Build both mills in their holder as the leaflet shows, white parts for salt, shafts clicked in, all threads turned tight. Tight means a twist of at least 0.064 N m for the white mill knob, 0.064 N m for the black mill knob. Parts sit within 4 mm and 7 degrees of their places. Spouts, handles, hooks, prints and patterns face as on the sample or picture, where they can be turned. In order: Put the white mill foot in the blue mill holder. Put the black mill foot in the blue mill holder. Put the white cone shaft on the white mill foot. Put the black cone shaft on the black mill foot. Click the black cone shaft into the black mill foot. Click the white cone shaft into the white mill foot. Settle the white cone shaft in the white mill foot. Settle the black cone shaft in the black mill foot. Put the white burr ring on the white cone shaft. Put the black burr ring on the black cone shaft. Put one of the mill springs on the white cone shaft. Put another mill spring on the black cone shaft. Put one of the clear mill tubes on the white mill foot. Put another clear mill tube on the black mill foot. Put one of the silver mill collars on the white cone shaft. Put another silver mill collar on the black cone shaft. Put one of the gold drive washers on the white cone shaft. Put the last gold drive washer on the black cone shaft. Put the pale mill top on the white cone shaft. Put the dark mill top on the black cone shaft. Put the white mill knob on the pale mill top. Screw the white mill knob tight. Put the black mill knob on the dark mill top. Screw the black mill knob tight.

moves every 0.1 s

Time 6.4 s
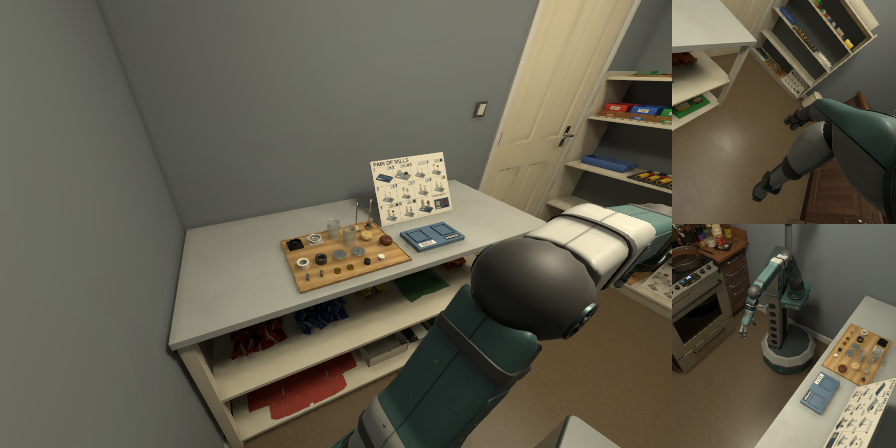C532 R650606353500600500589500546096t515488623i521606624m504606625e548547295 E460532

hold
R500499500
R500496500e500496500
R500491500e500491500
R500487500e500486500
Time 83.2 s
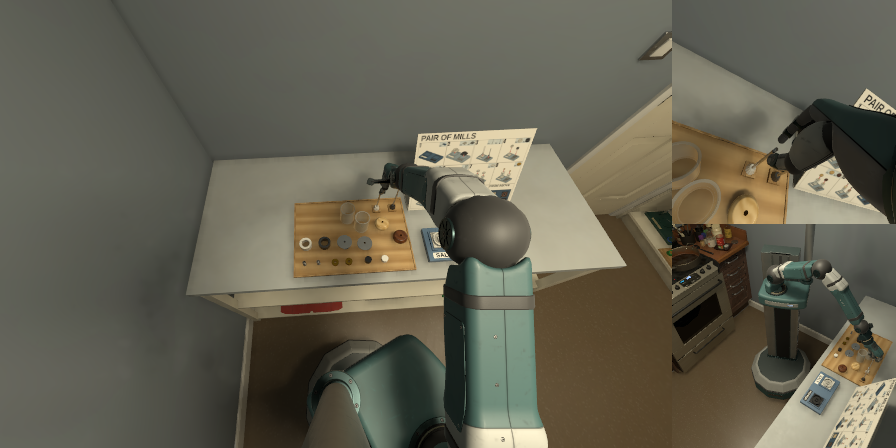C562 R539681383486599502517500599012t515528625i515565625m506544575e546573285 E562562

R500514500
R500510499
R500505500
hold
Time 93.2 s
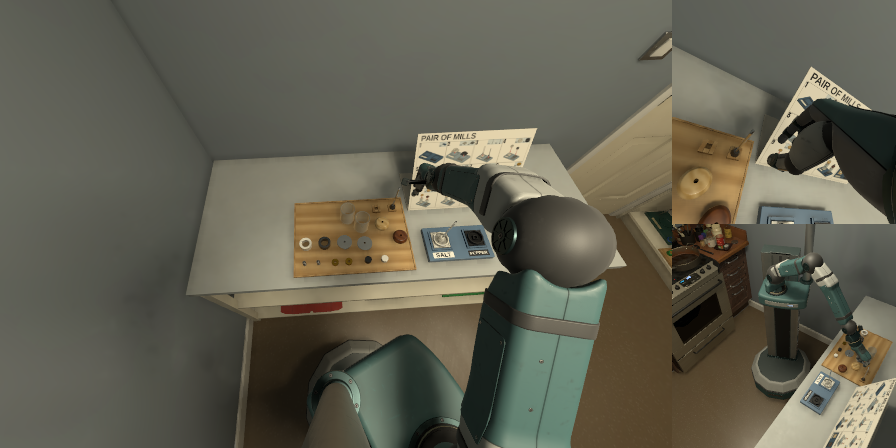C562 R562671376489599504527499596011t515528625i516565626m506544574e557561278 E562562

R470503525502504507500
R479505517501503505500
R489507508
R497506503
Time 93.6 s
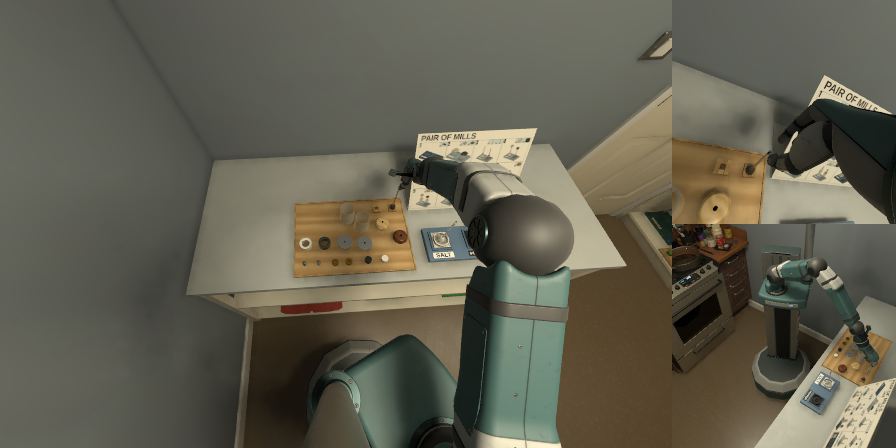C562 R554673382483598505530501595011t515528625i516565626m506544574e553567282 E562562

hold
hold
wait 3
R500505502
R501511503
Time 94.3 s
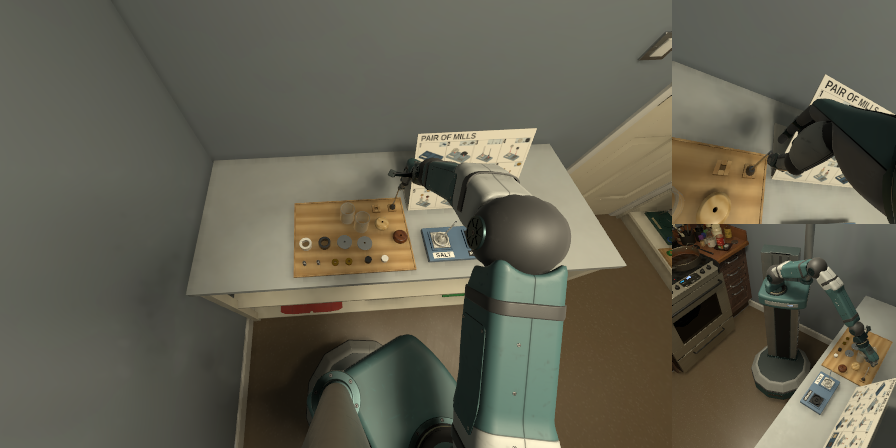C562 R554674383483598505530500595011t515528625i516565626m506544574e553568283 E562562

R501518504
R501521503
R500520502
R500518500
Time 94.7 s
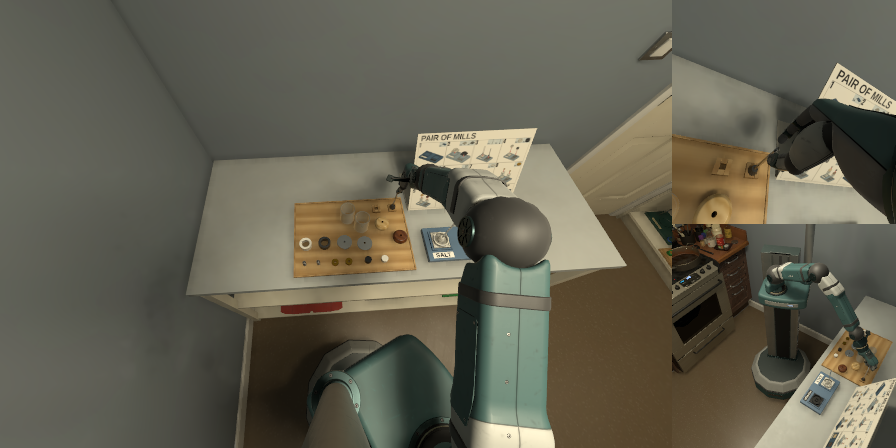C562 R555682384483598505530500595011t515528625i516565626m506544574e553574286 E562562

R500513500
R501507500
hold
R500501499
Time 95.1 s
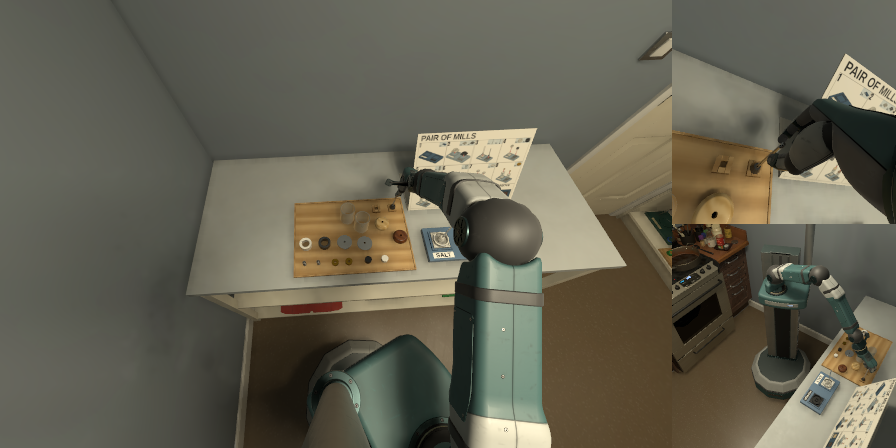C562 R555686384483598505530500595011t515528625i516565626m506544574e553576287 E562562

hold
R500500500
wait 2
Rt500506500i500494500
hold
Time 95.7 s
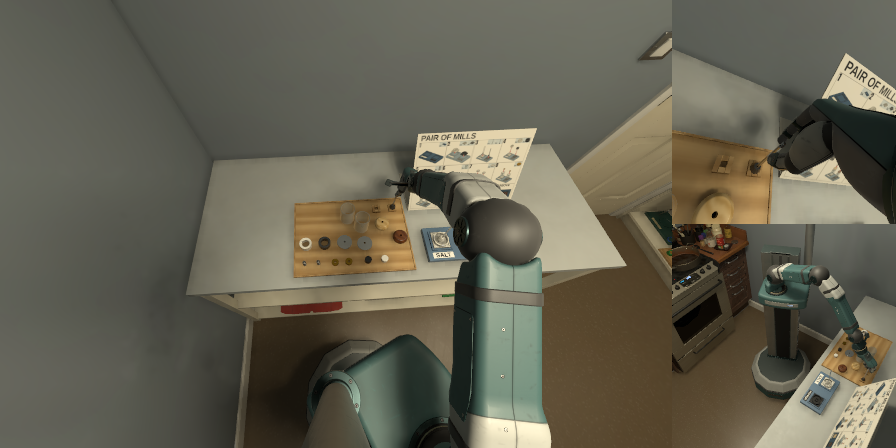C562 R555686384483598505530500595008t515530625i515563626m506544574e553577287 E562562

Rt500506500i500493500
Rt500506500i501493500
Rt500505500i501493500
Rt500505500i501493500
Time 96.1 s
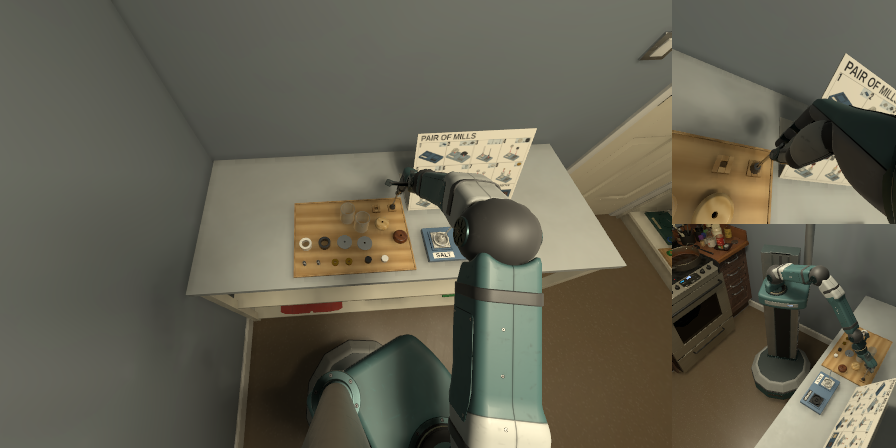C562 R555686384483598505530500595000t515537625i516555626m506544574e553577287 E562562

R500499500t500506499
R500497500t500504498i501494498
R500495500t500508497i501492497m500500497
R500488499i501493497
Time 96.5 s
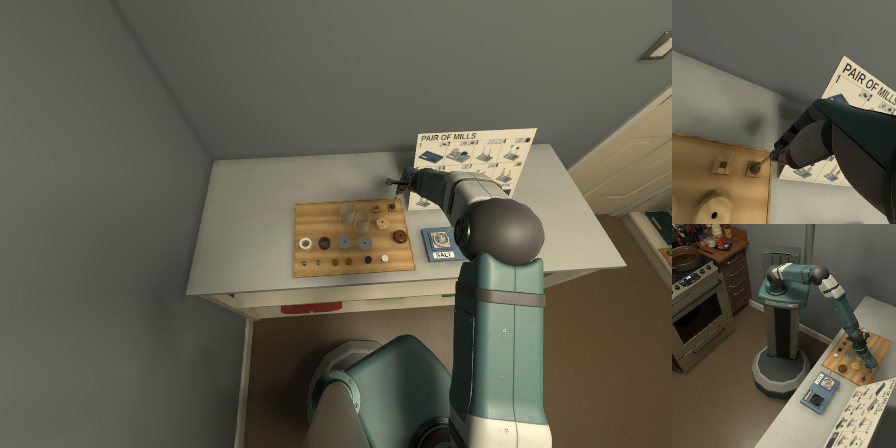C562 R555684384483598505530500595000t515535625i517551625m506544573e553576287 E562562

R501482498t501509497i500496498m500500497
R503477494t501507498i500499499m500500497
R506477488500499499500m500500497
R511480480499498497500t502507498m500500497
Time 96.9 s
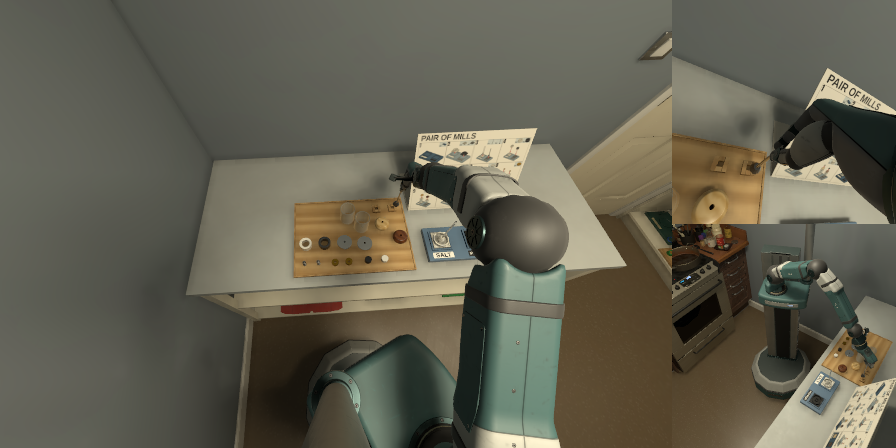C562 R557675381485599505529499596000t514535625i517551625m506544569e554569283 E562562

R517486473498497496500
R525493472498497494500
R532498474498497494500
R540500480498498493500t502507498
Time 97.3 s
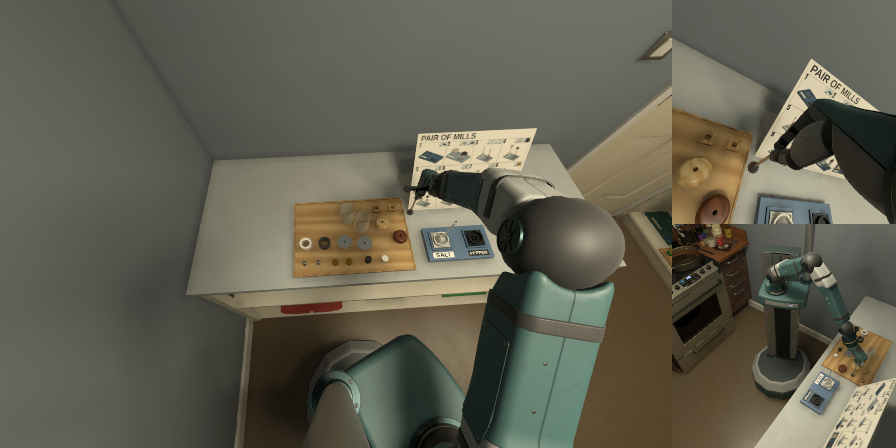C562 R568673370493600502526500597000t515535625i517551625m506544568e557561277 E562562

R545500486497498493500i500499499
R548500490497498493500
R549500492498498493500
R549500492498498493500
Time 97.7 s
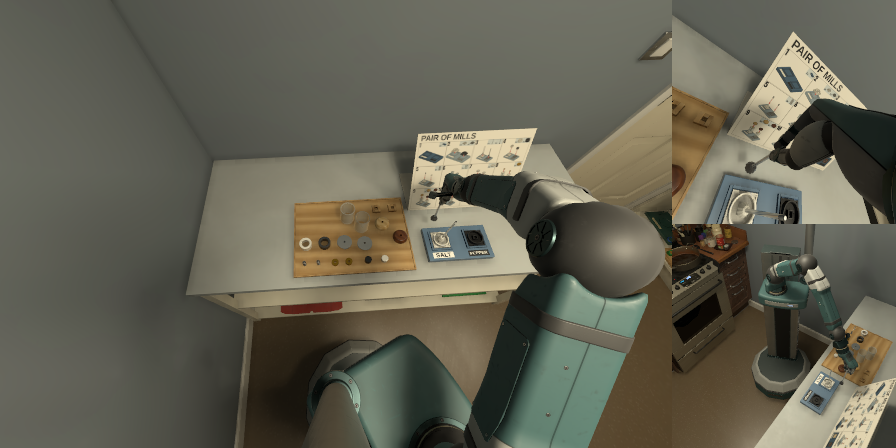C562 R588673366503600499523500597000t515535625i517551625m506544568e565560275 E562562

R549499492498498493500
R547499492499498493500t502509498
R543500493499499493500m500500499
R537500493499499495500t502510497i500498499
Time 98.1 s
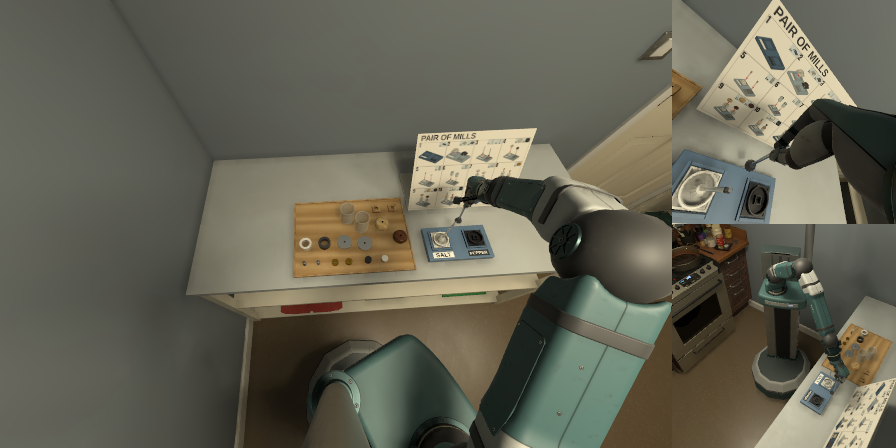C562 R607673364513599497521500598000t515535625i517551625m506544567e573562274 E562562

R531500494499499496500m500501498
R522500496499499497500t502508498i500499499
R515500497499499497500t501507498m500501500
R508499498m500499501
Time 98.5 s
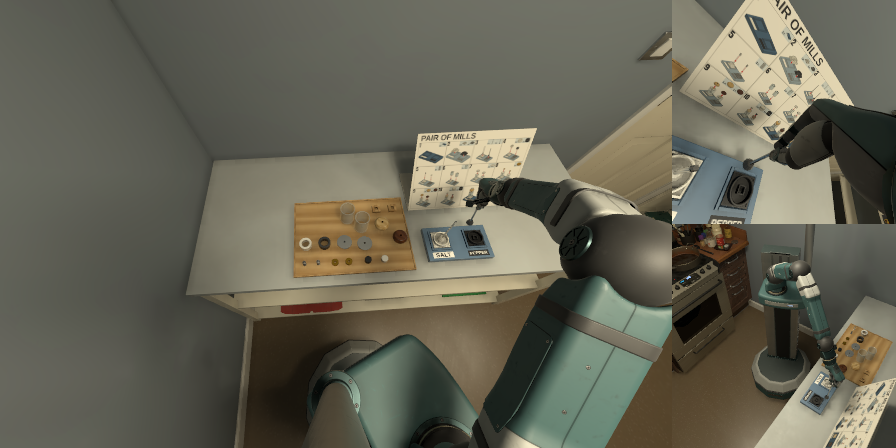C562 R615673362517598496519500598000t515535625i517551625m506545566e576564274 E562562

R504499499m500499502
hold
hold
hold
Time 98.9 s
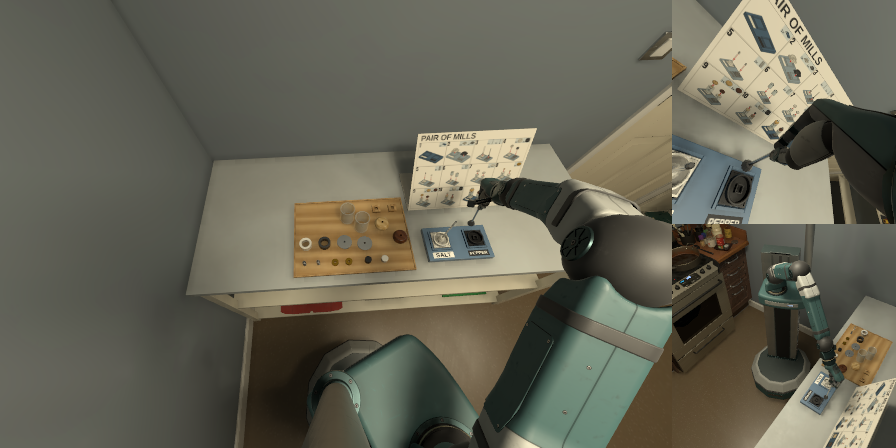C562 R616673362517598496520500598000t515535625i517551625m506544568e577564274 E562562

hold
hold
hold
hold
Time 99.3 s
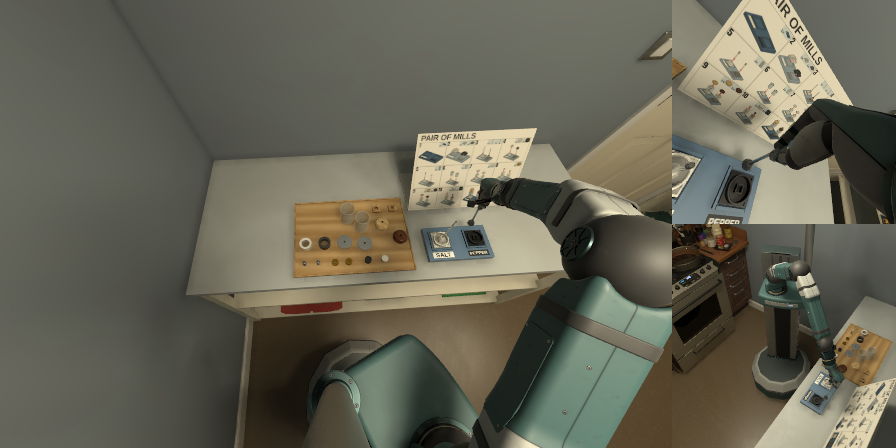C562 R616673362517598496520500598000t515535625i517551625m506544568e577564274 E562562

hold
hold
R502501498
R503501495500501500500
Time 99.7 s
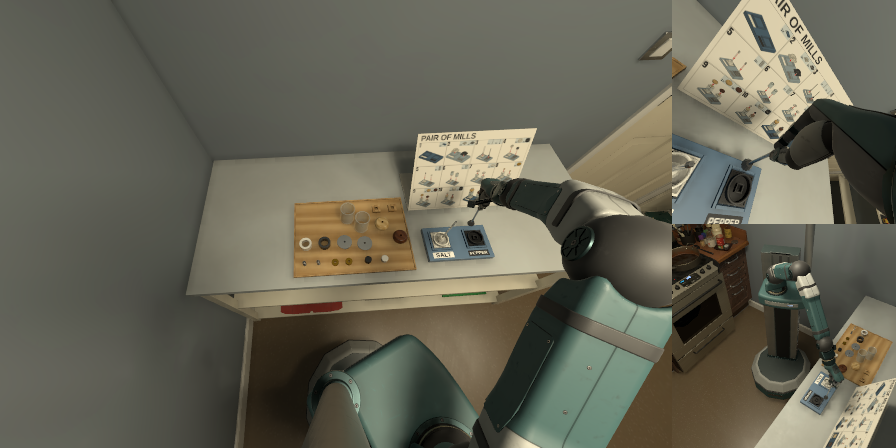C562 R616673362517598496520500598000t515535625i517551625m506544568e577564274 E562562

R506502490500502500500
R508503487500502500500
R509506484500503500500
R510507484500503500500
